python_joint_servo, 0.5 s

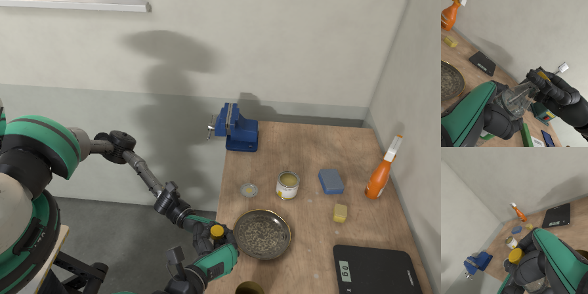R joints 110 40 -114 106 75 3 102, 511 84 239, -19 94 -28, 98 19 -1, 0, tips 23 35 121, 18 47 120, 6 45 57, -10 43 56, -22 42 51. L joints 24 50 -39 123 9 -20 129, 508 41 164, 28 -95 -11, -96 -28 2, 26, tips 16 -31 122, 22 -76 124, 5 -69 123, -12 -74 120, -27 -97 106. Torso joints 280. Camera 568 -348 888, -9 74 -67, 99 12 0
right.servo_j([1.922, 0.700, -1.991, 1.842, 1.317, 0.061, 1.787])
right.gripper.move(0.000)
right.move_thumb(0.023, 0.035, 0.121)
right.move_index(0.018, 0.047, 0.120)
right.move_middle(0.006, 0.045, 0.057)
right.move_ring(-0.010, 0.043, 0.056)
right.move_little(-0.022, 0.042, 0.051)
left.servo_j([0.424, 0.872, -0.680, 2.138, 0.161, -0.342, 2.245])
left.gripper.move(0.026)
left.move_thumb(0.016, -0.031, 0.122)
left.move_index(0.022, -0.076, 0.124)
left.move_middle(0.005, -0.069, 0.123)
left.move_ring(-0.012, -0.074, 0.120)
left.move_little(-0.027, -0.097, 0.106)
torso.move(0.280)

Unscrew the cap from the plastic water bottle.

right.servo_j([1.988, 0.678, -2.065, 1.839, 1.287, 0.109, 1.848])
right.gripper.move(0.001)
right.move_thumb(0.023, 0.031, 0.121)
right.move_index(0.018, 0.051, 0.121)
right.move_middle(0.006, 0.045, 0.058)
right.move_ring(-0.010, 0.043, 0.055)
right.move_little(-0.021, 0.041, 0.052)
left.servo_j([0.416, 0.882, -0.678, 2.127, 0.168, -0.304, 2.248])
left.gripper.move(0.011)
left.move_thumb(0.018, -0.070, 0.104)
left.move_index(0.021, -0.058, 0.121)
left.move_middle(0.005, -0.062, 0.121)
left.move_ring(-0.011, -0.068, 0.119)
left.move_little(-0.028, -0.099, 0.106)
